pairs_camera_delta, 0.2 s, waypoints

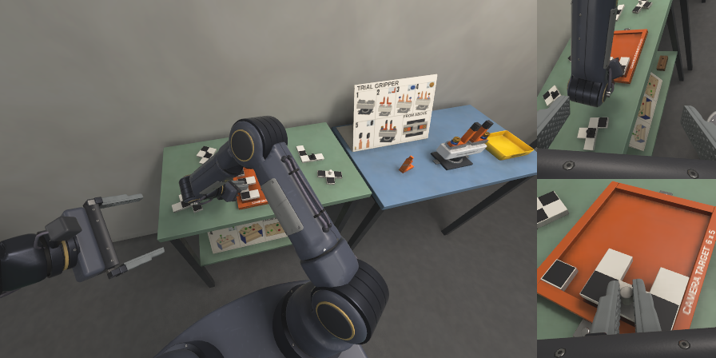R -96 25 840, 57 -2 82, 69 57 -46, 12. L -249 93 453, 52 -11 85, 44 88 -15, 110. Camera 1527, 0 -62 -78

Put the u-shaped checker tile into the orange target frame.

R: position x=-1 y=+3 z=+4 rotation rx=+0.0 ry=+0.0 rz=+0.6 grip=-12 | L: position x=+0 y=+0 z=+0 rotation rx=+0.0 ry=+0.0 rz=+0.0
